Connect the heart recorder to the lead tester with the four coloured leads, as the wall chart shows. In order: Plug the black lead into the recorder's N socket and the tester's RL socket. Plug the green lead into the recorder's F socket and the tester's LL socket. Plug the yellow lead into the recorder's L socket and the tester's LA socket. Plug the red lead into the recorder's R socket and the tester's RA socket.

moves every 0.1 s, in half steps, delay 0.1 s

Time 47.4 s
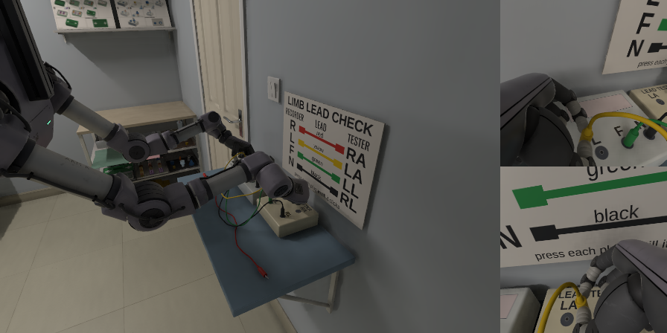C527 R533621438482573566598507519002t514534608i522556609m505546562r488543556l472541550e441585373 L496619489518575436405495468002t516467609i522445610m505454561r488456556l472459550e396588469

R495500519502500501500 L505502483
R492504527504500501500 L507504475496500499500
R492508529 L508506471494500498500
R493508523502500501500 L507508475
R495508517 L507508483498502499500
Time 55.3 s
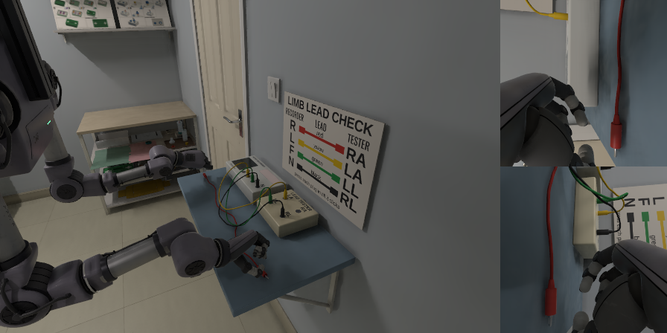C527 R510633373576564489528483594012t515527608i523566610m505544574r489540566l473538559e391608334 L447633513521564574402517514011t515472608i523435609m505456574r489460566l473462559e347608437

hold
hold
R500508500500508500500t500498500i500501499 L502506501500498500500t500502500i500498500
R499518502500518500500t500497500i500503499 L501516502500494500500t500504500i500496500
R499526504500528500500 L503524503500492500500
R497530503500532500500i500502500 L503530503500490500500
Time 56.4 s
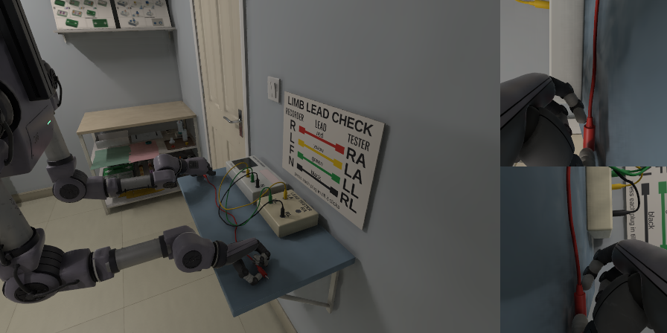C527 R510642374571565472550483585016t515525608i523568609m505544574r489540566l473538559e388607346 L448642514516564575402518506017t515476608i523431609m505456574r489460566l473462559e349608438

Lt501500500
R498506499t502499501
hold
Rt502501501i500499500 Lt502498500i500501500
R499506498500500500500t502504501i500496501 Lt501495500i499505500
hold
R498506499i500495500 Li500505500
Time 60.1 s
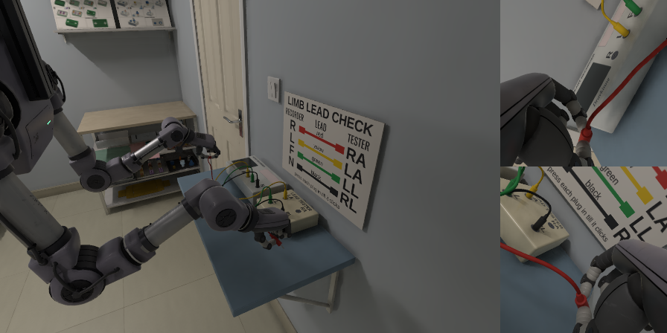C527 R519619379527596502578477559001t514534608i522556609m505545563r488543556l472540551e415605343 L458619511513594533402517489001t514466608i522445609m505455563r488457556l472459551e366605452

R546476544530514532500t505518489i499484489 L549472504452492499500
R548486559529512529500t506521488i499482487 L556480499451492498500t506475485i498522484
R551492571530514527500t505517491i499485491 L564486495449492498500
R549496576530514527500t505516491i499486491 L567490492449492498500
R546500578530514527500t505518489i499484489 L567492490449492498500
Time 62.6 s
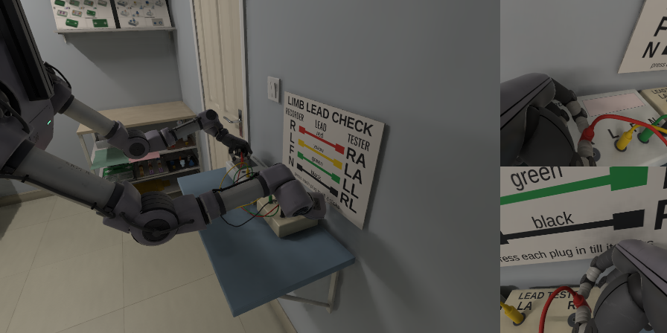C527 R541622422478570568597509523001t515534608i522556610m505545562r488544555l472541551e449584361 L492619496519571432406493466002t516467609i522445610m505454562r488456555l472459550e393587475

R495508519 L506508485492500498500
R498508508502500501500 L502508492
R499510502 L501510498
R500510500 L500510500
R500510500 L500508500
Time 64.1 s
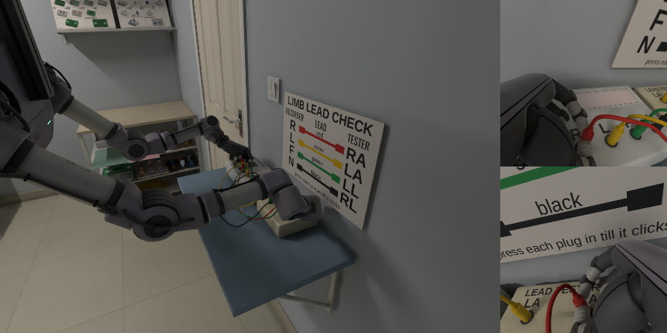C527 R540627426478568570597510521001t516534609i522556610m505545562r488543555l472541551e449584364 L493624493520569430406494467001t516467609i522445610m505455563r488456555l472459551e393588473

R494522498480500490500 L497518497518500501500t505474483i498522482
R490528497485500494500 L493522496512500501500t505474484
R488530497490500497500 L491524495508500502500
R490524497 L491520495
Rt503525485i498478484
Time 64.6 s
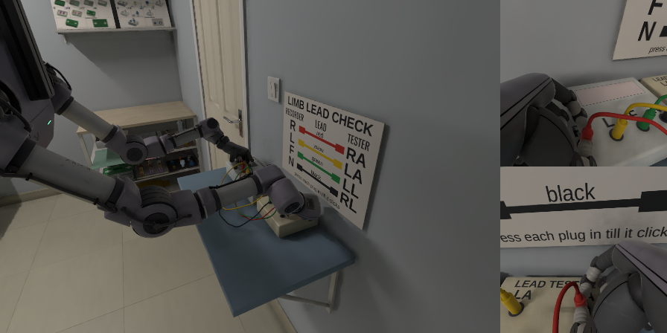C527 R540629426484578560598505520002t516533609i522555609m505545562r488543555l472541551e446585367 L493627493520577439406498467001t516467609i522445610m505455563r488456555l472459551e392590469

Lt503475485
hold
hold
R494512498 L497508497
R499502502 L502498501
R501498502 L504494501
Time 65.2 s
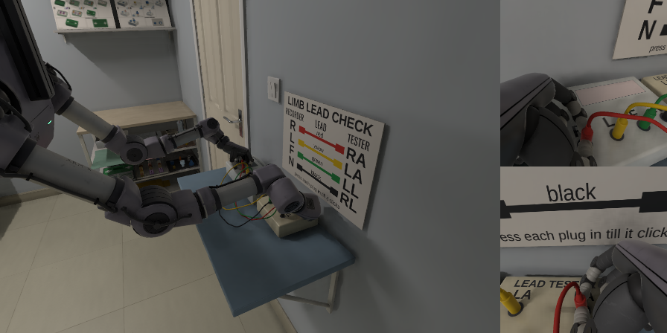C527 R540629426483579559598506520002t516533609i522555609m505545562r488543555l472541551e446585367 L493627493519577440406497467001t516467609i522445610m505455563r488456555l472459551e393590469

R501496502 L504492501
R501496502
hold
hold
R501500502t502514493i499488492 L503498503t503486493i499512492
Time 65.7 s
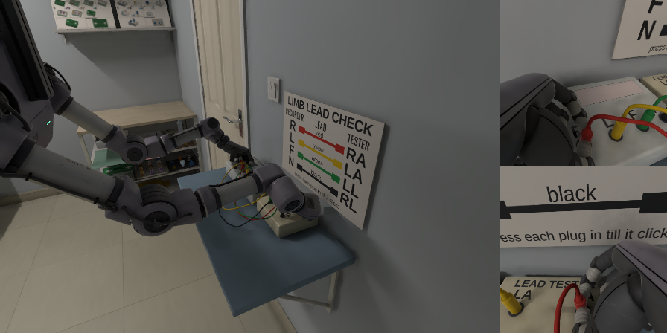C527 R540629426483579559598507520001t515534609i522555610m505545562r488543555l472541551e447584368 L493626492518577439406496467001t514466609i522445610m505455563r488456555l472459551e394589469

R501504502t501500500i500499500 L501500502t501500500i500501500
Rt500499500i500501500 Lt500501500i500499500
R500500500 L501498502t500501500
R498494499t500499500i500502500 L499492502t500501500i500499500
R501484496 L499482504i500499500
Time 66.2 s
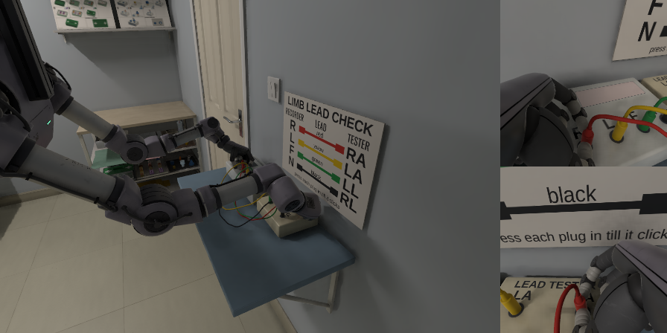C527 R540628426483579559598506520003t514532609i522556610m505545562r488543555l472541551e447584368 L493626493519577440406497467004t514468610i522444611m505455563r488456555l472459551e393589470

R503466490t501495500i501505500m500500501 L497466510t500505499i500494499m500500501
R505450481t501493499i501509499m500499505r500498505l500498504 L493452517t501507499i501491499m500501505r500502504l500502504
R501442469500502500500t501495499m500499508r500497506l500499504 L481442522500498500500t501504499m500502507r500503506l500501504
R494440455500506500500t500499500i500504500m500499509r500497507l500499504 L465438527500494500500t501501500m500502508r500501506l500501504
R482452439499510502500t500502500i500501500m500500506r500499506l500499504 L442450527498488499500t500499500i500499500m500500506r500501506l500501504
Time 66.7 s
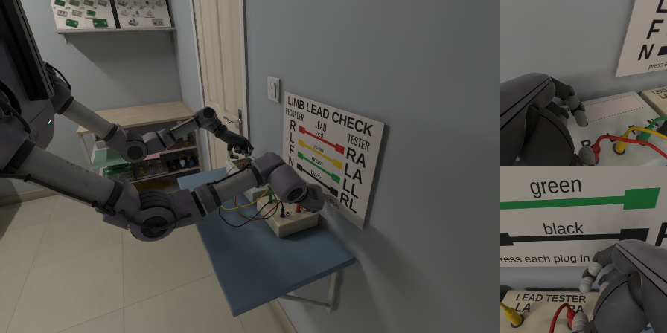C527 R541616421484579559598506518013t515526608i523565610m505544568r489540560l473539554e446585365 L491614497520578440406497465012t515474608i523435610m505457568r488459560l472461554e392589472

R473462421499516502500m500500504l500499504 L423462530498484499500t500499500m500499504r500501505l500501504
R465470413500520500500l500499503 L411472529500482500500l500501503
R463474412500520500500r500500501l500499502 L409474528499480502500m500500502l500501502
R465476417502518501500m500500501 L413476527498480501500m500500501
R471478427501516502500r500500501 L423478524498484499500
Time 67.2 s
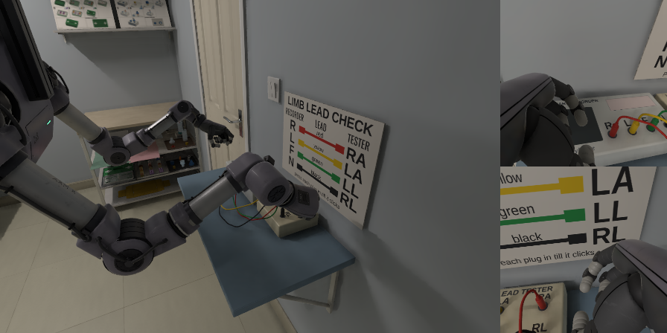C527 R533607399494579561600506502011t515528608i523565610m505543574r489540565l473538559e437595352 L470604505530578445414497450012t515472608i523435610m505457574r489460566l473462559e371595480

R477486448499512502500 L446484516498490499500
R488492470500506500500 L468490510500494500500
R498494487500502500500 L488496505
L498500501
hold
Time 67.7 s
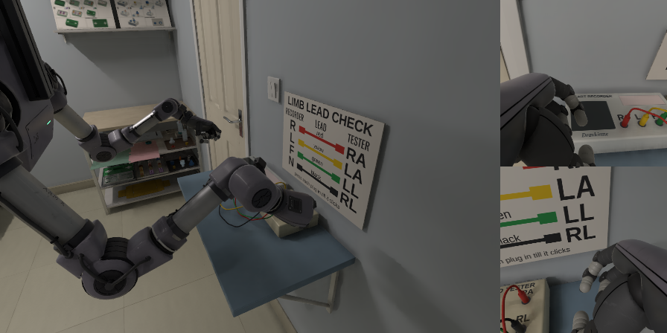C527 R529604389499579561600506494011t515528608i523565610m505543574r489540566l473537559e432599341 L459601509534578447418497444012t515472608i523435610m505456574r489460566l473462559e354594487

hold
hold
hold
hold
hold
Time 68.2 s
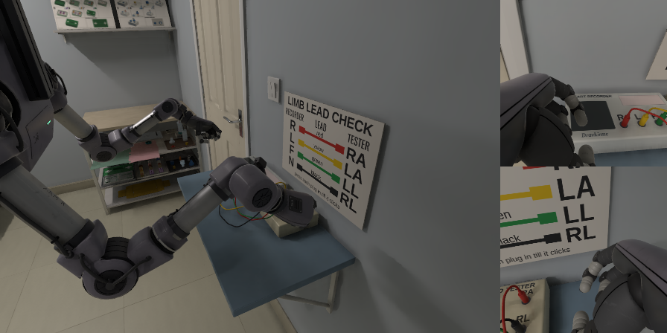C527 R529604389498579561600506494011t515528608i523565610m505543574r489540566l473537559e433599342 L459601509534578447417497444012t515472608i523435610m505456574r489460566l473462559e354594487

hold
hold
hold
hold
hold
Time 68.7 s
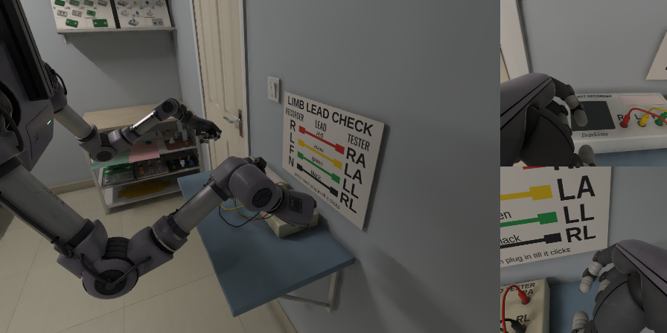C527 R529604389498579561600506494011t515528608i523565610m505543574r489540566l473537559e433599342 L459601509534578447417497444012t515472608i523435610m505456574r489460566l473462559e354594487

done
